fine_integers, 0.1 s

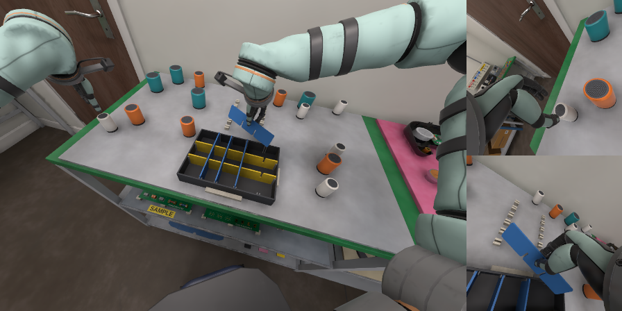R 545 -204 104, 0 15 -99, 57 -82 -12, 0, tips 14 34 103, 17 43 106, 1 42 105. L 699 227 113, 0 0 -100, -87 -49 0, 42, tips 12 -12 104, 18 -67 105, 4 -67 105. Base. Head -17 38. Camera 219 -25 413, 56 -23 -80, -28 -96 8
54509,-20365,10421,-28662,-8884,-681,0,1365,3355,10347,1740,4299,10557,129,4241,10450,69945,22713,11306,-27067,15903,64,4170,1238,-1250,10392,1772,-6674,10514,353,-6685,10479,0,0,0,-2981,6546

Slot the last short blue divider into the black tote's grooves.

52841,-20307,10375,-28729,-6634,-717,0,1578,6069,8934,1568,2208,9420,380,3371,9945,69982,22718,11272,-27067,15901,73,4195,1232,-1218,10394,1768,-6694,10515,353,-6702,10483,3,5,1,-2976,6543
